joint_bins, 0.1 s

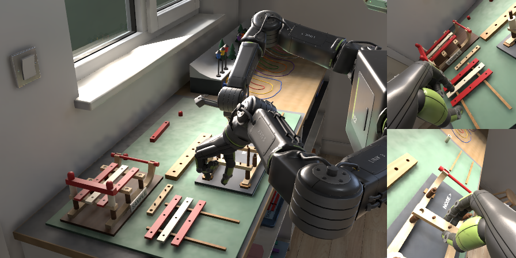R joints 106 25 -122 106 -81 100 0, 403 -196 99, 0 0 -100, -26 -97 0, 13, tips 15 32 124, 23 60 125, 6 61 125, -10 43 56, -22 42 51. L joints 98 52 -93 126 66 -67 56, 441 121 185, 0 0 -100, -91 42 0, 17, tips 15 -25 124, 15 -69 125, 6 -44 74, -10 -40 66, -21 -39 59. Torso joints 335. Base. Camera 367 988 763, 13 -88 -46, -99 -13 -2

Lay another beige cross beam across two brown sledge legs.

127 127 128 128 127 128 130 0 128 128 128 128 128 128 128 128 128 128 128 128 128 128 128 128 128 128 128 128 128 128 46 128 128 128 128 128 128 128 128 128 128 128 128 128 128 128 128 128 128 128
